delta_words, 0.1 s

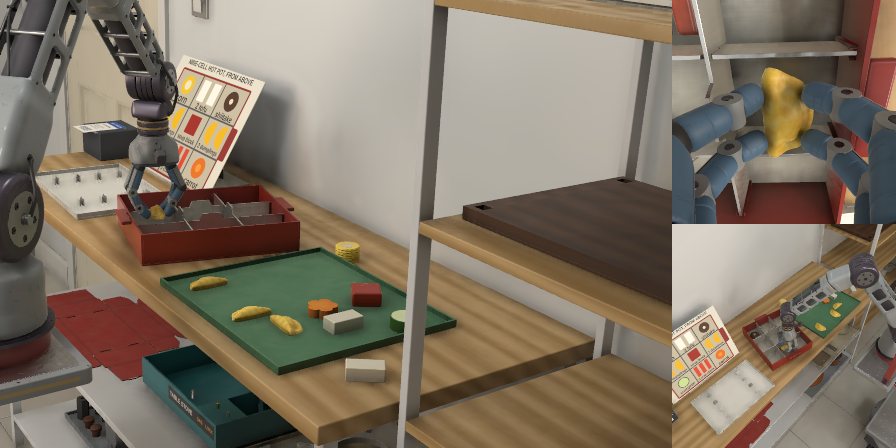R -331 588 1831, 1 100 0, -93 1 -36, 24, tips 18 -20 146, 18 20 146, -18 20 146, -18 -20 146. Base. Camera 657, 1 31 95, 100 -4 0

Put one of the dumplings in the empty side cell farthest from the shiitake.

R down 16 tipaway 1 ccw 1 close 4t500501500i500497500m500498500r500502500 B500500500
